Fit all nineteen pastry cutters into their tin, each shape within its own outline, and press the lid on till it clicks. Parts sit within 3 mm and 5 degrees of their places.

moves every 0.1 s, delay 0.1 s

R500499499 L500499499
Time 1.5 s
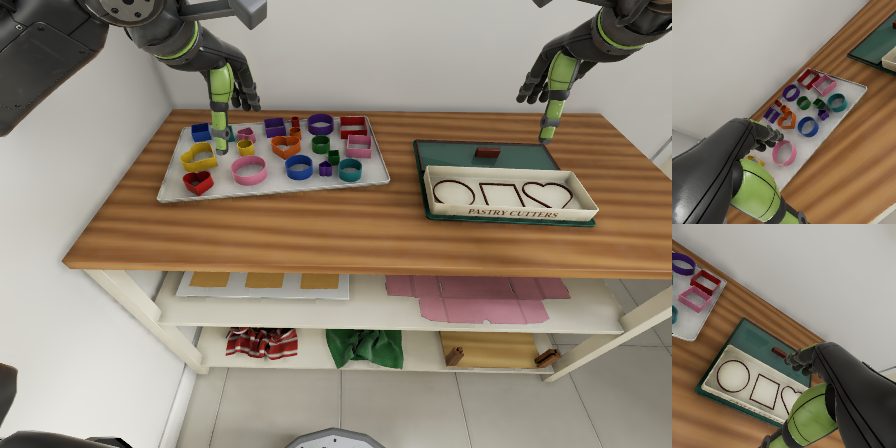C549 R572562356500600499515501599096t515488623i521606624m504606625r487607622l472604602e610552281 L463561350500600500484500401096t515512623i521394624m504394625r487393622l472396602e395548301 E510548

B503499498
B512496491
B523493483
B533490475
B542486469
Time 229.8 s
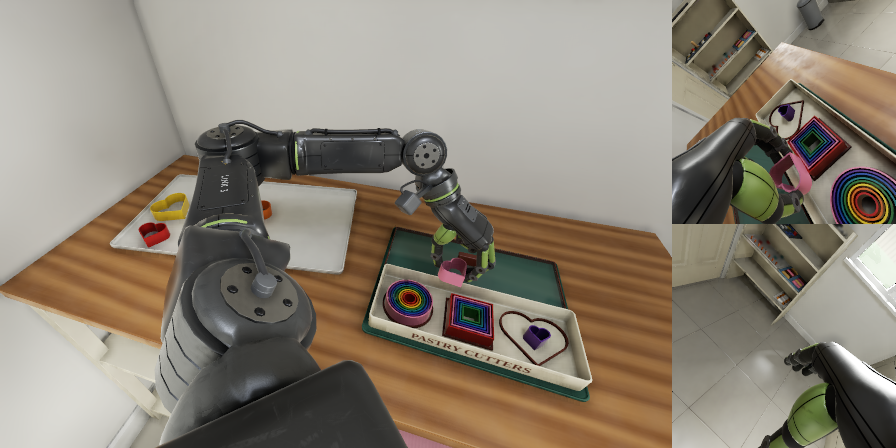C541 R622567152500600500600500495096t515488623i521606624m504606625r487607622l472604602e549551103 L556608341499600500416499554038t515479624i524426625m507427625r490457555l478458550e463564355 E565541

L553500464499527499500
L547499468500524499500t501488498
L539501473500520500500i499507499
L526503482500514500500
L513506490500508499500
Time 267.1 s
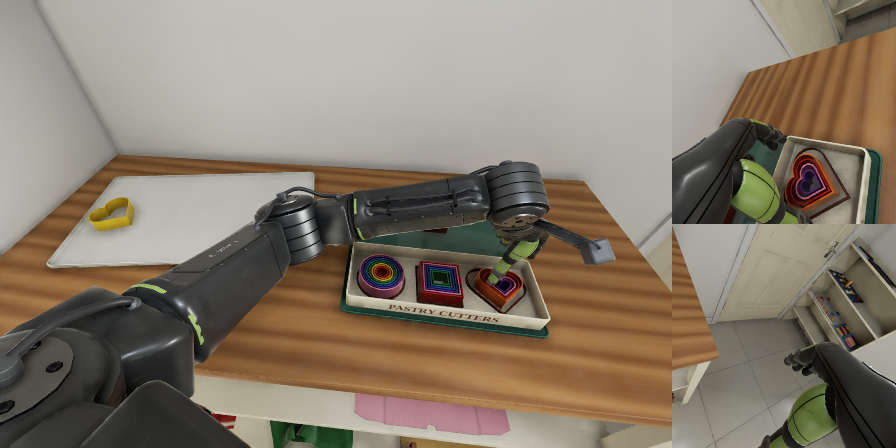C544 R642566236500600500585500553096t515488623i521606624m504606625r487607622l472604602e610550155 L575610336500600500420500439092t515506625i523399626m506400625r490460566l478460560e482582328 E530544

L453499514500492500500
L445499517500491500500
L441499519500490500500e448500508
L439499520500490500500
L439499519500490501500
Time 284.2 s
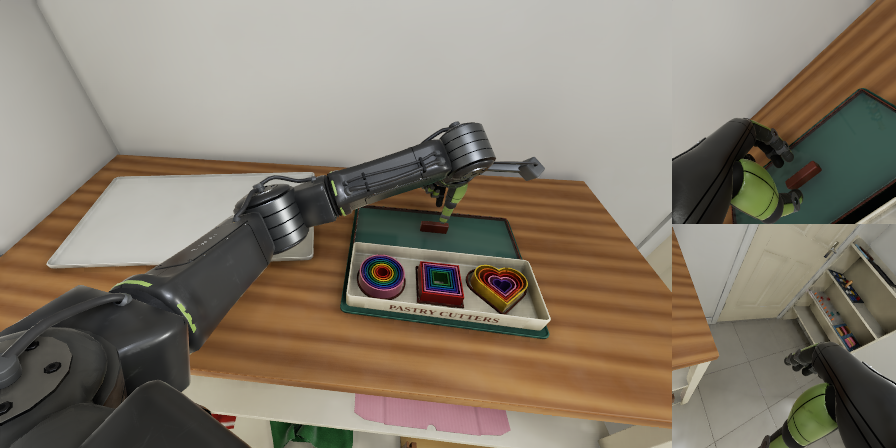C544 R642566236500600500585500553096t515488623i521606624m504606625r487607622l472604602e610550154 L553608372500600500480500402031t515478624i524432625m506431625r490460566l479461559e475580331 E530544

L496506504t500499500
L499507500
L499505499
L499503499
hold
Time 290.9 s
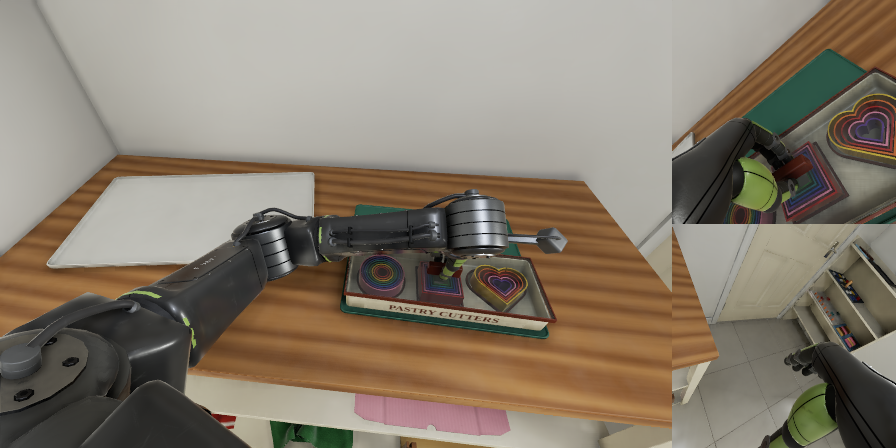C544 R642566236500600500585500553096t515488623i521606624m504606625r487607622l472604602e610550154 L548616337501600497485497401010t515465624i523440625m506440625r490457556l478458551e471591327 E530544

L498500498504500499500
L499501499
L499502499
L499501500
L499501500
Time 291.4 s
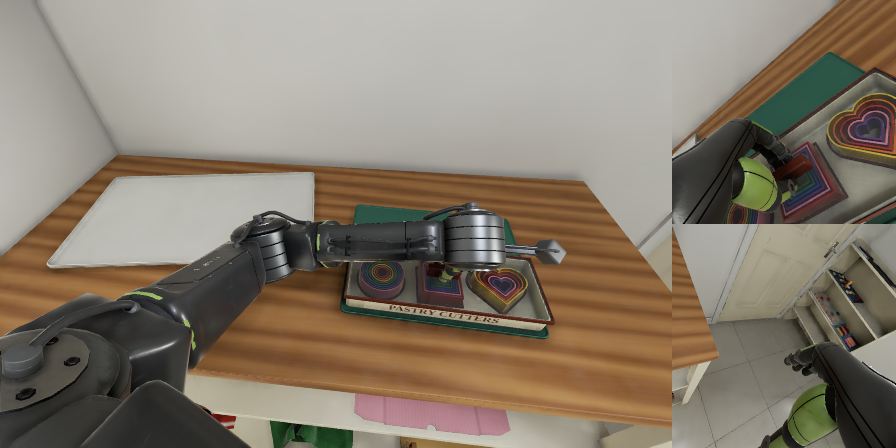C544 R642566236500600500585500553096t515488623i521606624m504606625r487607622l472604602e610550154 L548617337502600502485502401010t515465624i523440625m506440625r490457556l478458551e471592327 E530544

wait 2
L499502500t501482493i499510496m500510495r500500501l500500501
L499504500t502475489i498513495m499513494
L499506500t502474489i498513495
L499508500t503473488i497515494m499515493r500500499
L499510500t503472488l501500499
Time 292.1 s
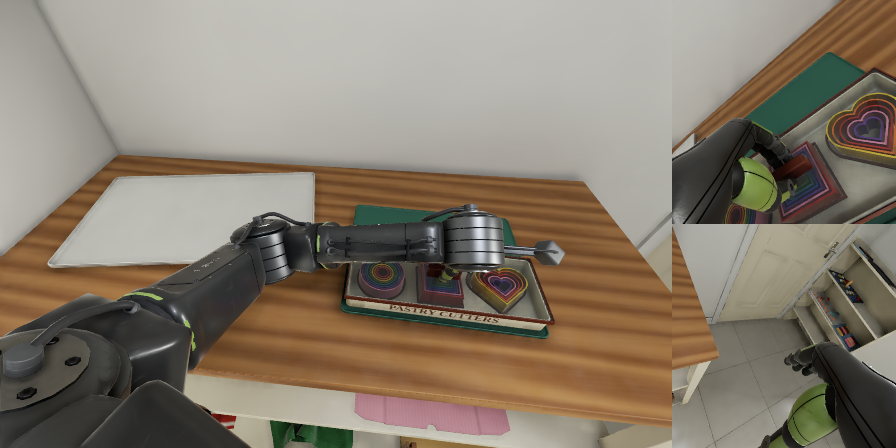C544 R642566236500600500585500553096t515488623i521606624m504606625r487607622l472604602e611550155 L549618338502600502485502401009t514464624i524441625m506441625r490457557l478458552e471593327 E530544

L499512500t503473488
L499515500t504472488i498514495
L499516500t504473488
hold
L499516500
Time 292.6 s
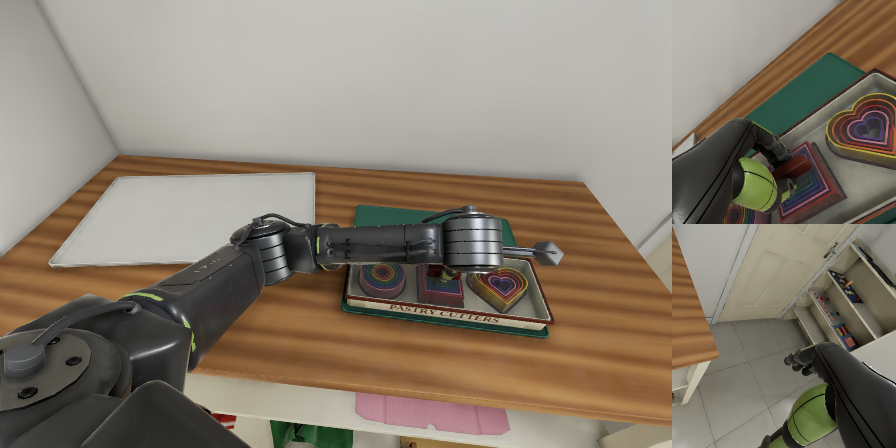C544 R643565236500600501585500553096t515488623i521606624m504606625r487607622l472604602e611550155 L549618338503600502485503401008t515464624i523440625m507441625r490457556l478458551e471593327 E530544

Lt504474489m499514494
hold
L499515500
L499512500t503475489i498513495
L499508500
L499503500
L499500500
L499499499
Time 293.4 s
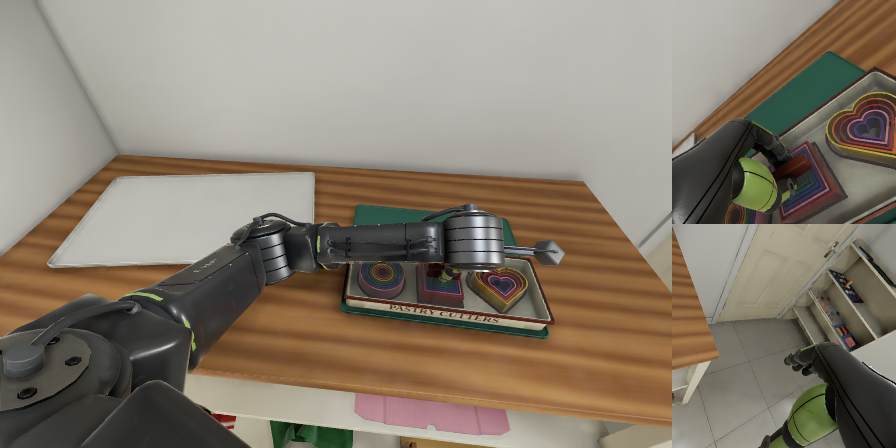C544 R642566236500600500585500553096t515488623i521606624m504606625r487607622l472604602e611550155 L548618337502600501485502401008t515464624i523441625m507441625r490457556l478458551e471593327 E530544

hold
hold
L499498499
L499496500t503476490m498513494
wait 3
L498498499
L498500499t502481493i499509497m500510496
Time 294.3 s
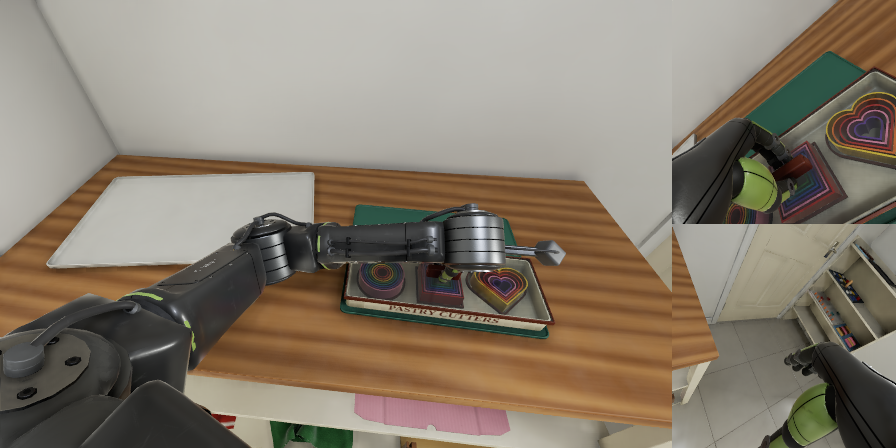C544 R642566236500600500585500553096t515488623i521606624m504606625r487607622l472604602e610550154 L548618337502600501485502401009t515464624i523441625m506441625r490457556l478458551e471593326 E530544

Lt501494498i500503499m500504499
Lt500501500i500499500m500499500
Lt500503500i500497500m500497500
Lt500504500i499496500m500495500
L499500500
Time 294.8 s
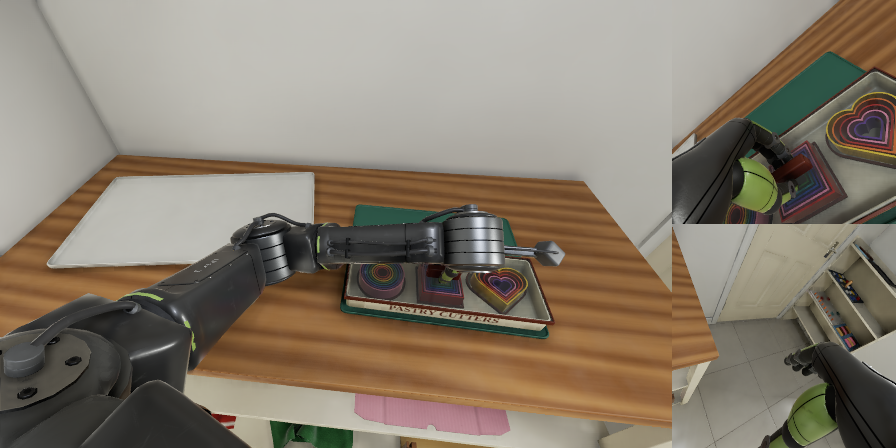C544 R642566236500600500585500553096t515488623i521606624m504606625r487607622l472604602e610550154 L548618337502600502485502401015t515467624i523437625m506438626r490457556l478458551e471593327 E530544

L499500500t500503500i500499500
Lm499498500
L499499500t500506500i500498500m499496500r500501502l500501501
L499493500t500506500i501498500m500496500r500502504l500502503e501494503
L498485499t500509501i501494500m501494500r500501503l500502506
L496474498t500505501m501496500r500501506e503485507
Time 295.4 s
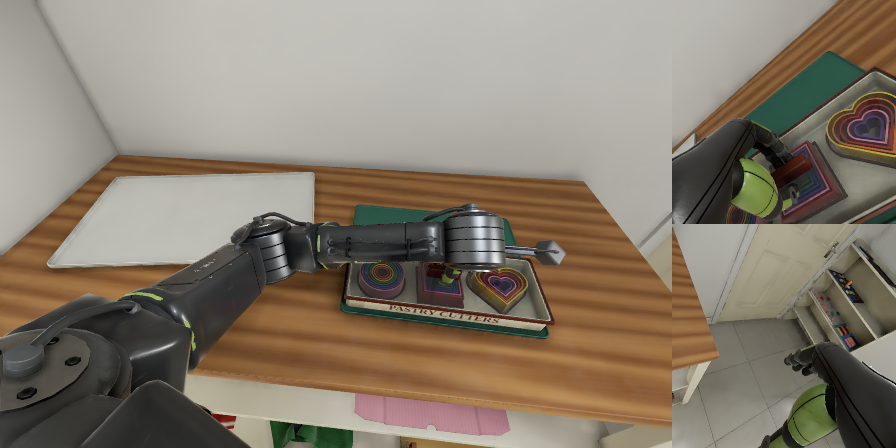C544 R642566236500600500585500553096t515488623i521606624m504606625r487607622l472604602e610550154 L548617337502600501485502401025t515473624i523434625m505433625r490458558l478459552e471592327 E530544

L494465496t501505500i500494500m501495500e503473512
L489457492499501500500t501505500i500493500m500494500l501500502e498454518
L483453488499500501500i500495500m500496500r500500502e493439520
L479456485t500507500i500493500m500493500r500500502l500500502e489437516
L479463484499500501500t500505500m500496500l500500502e489445509
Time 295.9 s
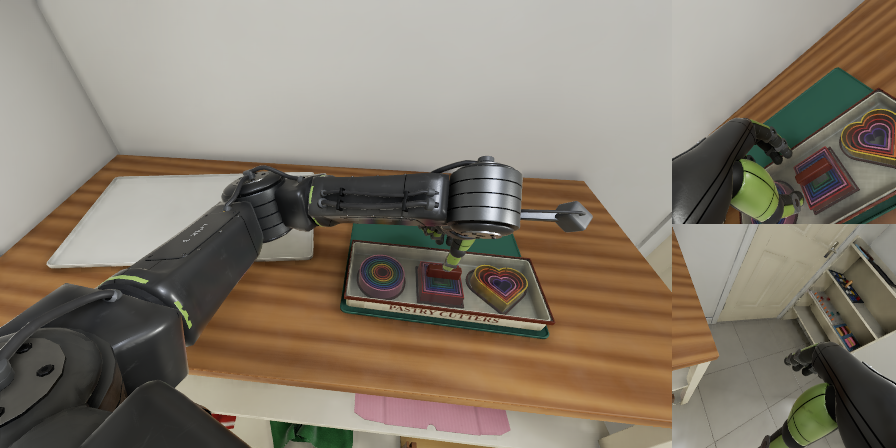C544 R642565236500600500585500553096t515488623i521606624m504606625r487607622l472604602e611550154 L543595333501600501485502401043t515482624i524424625m506424625r490459564l479461558e469566336 E530544

L483473487t500505500i500495500m500495500r500501502e492462504
L489483492e494477501
L494493496e498488500
Le500496500
hold
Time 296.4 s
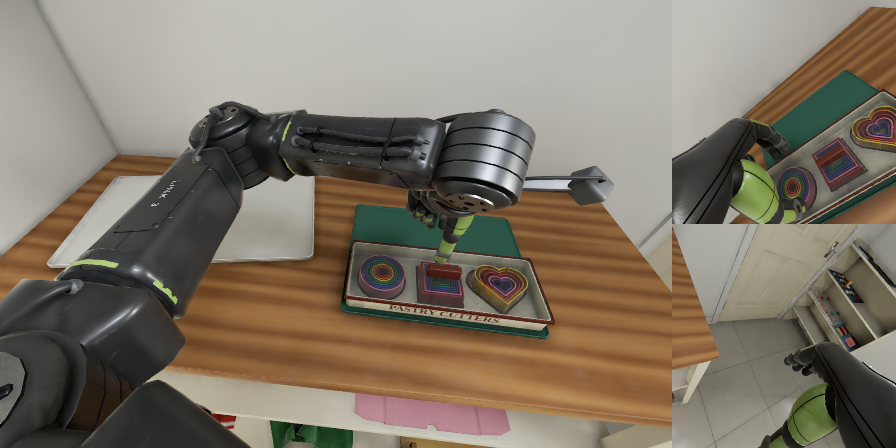C544 R642565236500600500585500553096t515488623i521606624m504606625r487607622l472604602e611550154 L537584328501600501485501401054t515487624i524419625m506418625r490460566l479461560e466554337 E530544

hold
hold
hold
hold
hold
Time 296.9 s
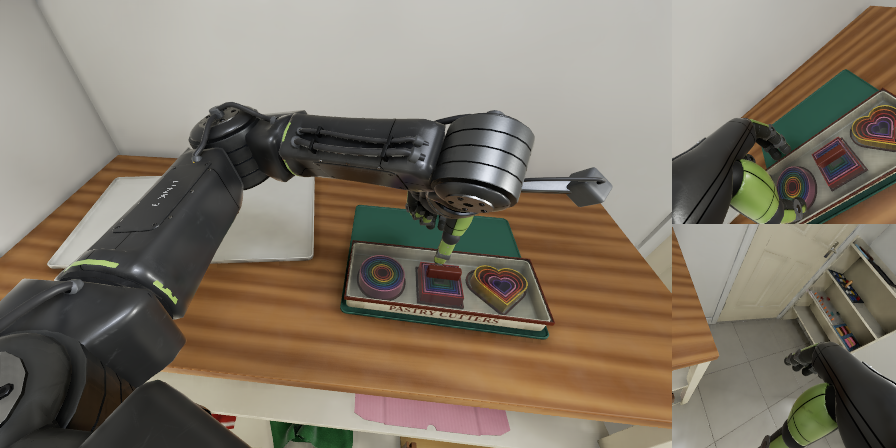C544 R642566236500600500585500553096t515488623i521606624m504606625r487607622l472604602e610550154 L537585328501600500485501401054t515488624i524418625m506418625r490460566l479461560e466554337 E530544

hold
hold
hold
hold
hold
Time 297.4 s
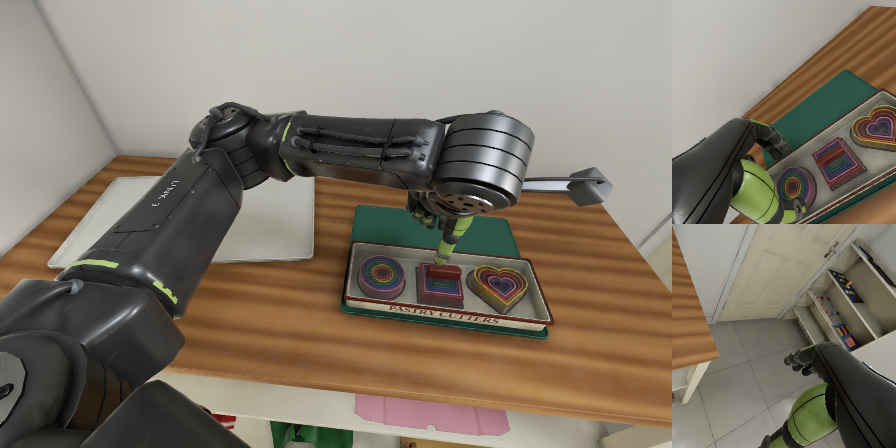C544 R642566236500600500585500553096t515488623i521606624m504606625r487607622l472604602e610550154 L537585328501600500485501401054t515488624i524418625m506418625r490460566l479461560e466554337 E530544

done
